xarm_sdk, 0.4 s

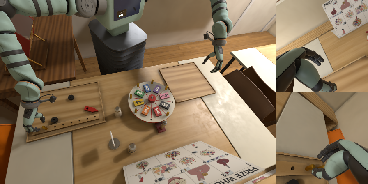R 341 -676 82, 0 0 -100, 55 -84 0, 26, tips 12 20 104, 18 58 105, 3 59 105. L 622 192 192, -7 -29 -96, -97 26 -1, 57, tips 13 -4 104, 18 -74 105, 4 -74 105. Base. Camera 765 -479 706, -40 39 -83, 62 78 7
right.set_servo_cartesian([341.0, -676.0, 82.3, 179.9, 0.1, 33.1])
right.set_gripper_position(272)
right.move_thumb(12.4, 20.1, 104.2)
right.move_index(18.2, 58.3, 105.3)
right.move_middle(3.1, 58.6, 105.2)
left.set_servo_cartesian([622.3, 192.1, 192.3, -179.7, -17.2, -105.0])
left.set_gripper_position(605)
left.move_thumb(12.7, -4.2, 104.3)
left.move_index(17.7, -74.2, 105.0)
left.move_middle(3.7, -74.3, 105.4)
base.move(0.0, 0.0, 0.0)

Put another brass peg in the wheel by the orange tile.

right.set_servo_cartesian([341.6, -676.4, 58.2, 179.9, 0.1, 33.1])
right.set_gripper_position(271)
right.move_thumb(12.3, 20.2, 104.2)
right.move_index(18.2, 58.4, 105.3)
right.move_middle(3.1, 58.7, 105.1)
left.set_gripper_position(610)
left.move_thumb(12.8, -4.2, 104.2)
left.move_index(17.6, -74.4, 105.0)
left.move_middle(3.8, -74.5, 105.4)
